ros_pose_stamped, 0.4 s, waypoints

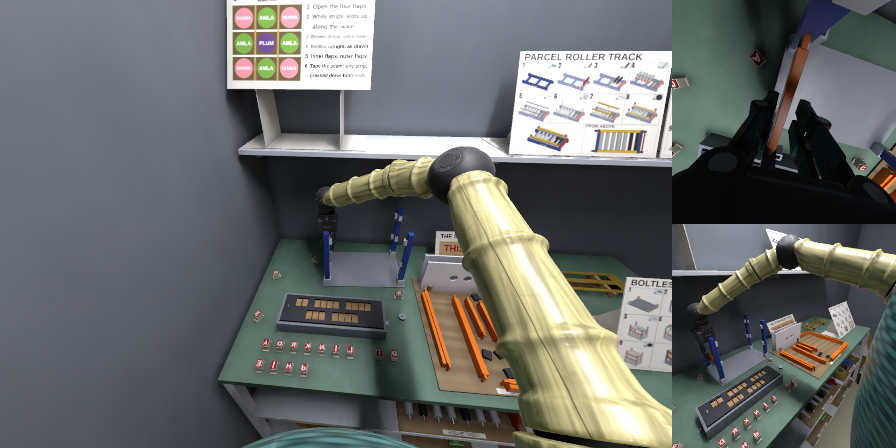R 877 117 167, 5 0 -100, 8 -100 0, 26. Base. Camera 139 9 805, 81 8 -58, 10 -100 0
pose: {position: {x: 0.8775, y: 0.1167, z: 0.1672}, orientation: {x: -0.999, y: -0.040, z: -0.025, w: 0.001}}
gripper: {position: 0.0257}
base: {forward: 0.0000, left: 0.0000, turn_left: 0.000}

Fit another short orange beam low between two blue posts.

pose: {position: {x: 0.8456, y: 0.0445, z: 0.2080}, orientation: {x: -0.999, y: 0.031, z: -0.022, w: 0.004}}
